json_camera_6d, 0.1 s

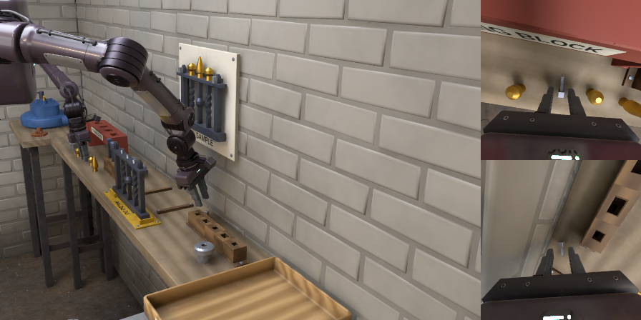R -119 120 1464, 24 84 49, -47 54 -70, 29. L -640 -12 1966, 9 92 39, 61 26 -75, 28. Base. Camera 1458, 3 -95 -31
{"right": {"position": [-0.119, 0.120, 1.464], "rotation": [0.850, 0.062, -0.524, -0.470, 0.540, -0.698], "gripper": 0.029}, "left": {"position": [-0.640, -0.012, 1.966], "rotation": [0.790, -0.305, 0.532, 0.607, 0.263, -0.750], "gripper": 0.028}, "base": [0.000, 0.000, 0.000]}

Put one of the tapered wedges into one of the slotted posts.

{"right": {"position": [-0.119, 0.119, 1.464], "rotation": [0.850, 0.061, -0.524, -0.469, 0.541, -0.698], "gripper": 0.029}, "left": {"position": [-0.641, -0.009, 1.966], "rotation": [0.790, -0.302, 0.533, 0.607, 0.266, -0.749], "gripper": 0.028}, "base": [0.000, 0.000, 0.000]}
